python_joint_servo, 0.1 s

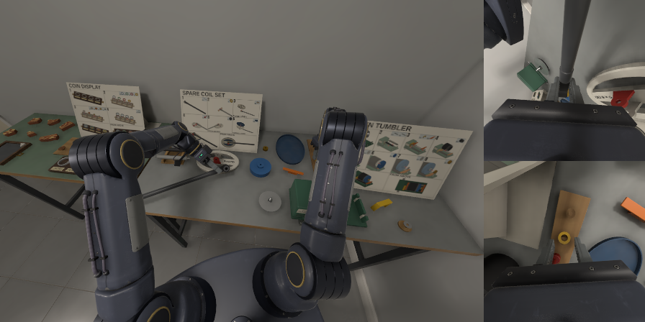R joints 11 46 -38 63 6 67 142, 498 -528 45, -8 -6 -100, 1 100 -6, 39. L joints -20 53 -15 72 33 81 110, 489 -16 95, -39 -58 -71, 80 16 -58, 17. Torso joints 489. Base. Camera 50 -19 650, 63 -15 -76, -23 -97 0
right.servo_j([0.200, 0.796, -0.666, 1.092, 0.098, 1.175, 2.485])
right.gripper.move(0.039)
left.servo_j([-0.345, 0.925, -0.261, 1.264, 0.584, 1.405, 1.928])
left.gripper.move(0.017)
torso.move(0.489)
base.move(0.000, 0.000, 0.000)

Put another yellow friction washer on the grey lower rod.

right.servo_j([0.178, 0.815, -0.727, 1.088, 0.150, 1.190, 2.726])
left.servo_j([-0.347, 0.925, -0.263, 1.262, 0.582, 1.407, 1.931])
left.gripper.move(0.000)
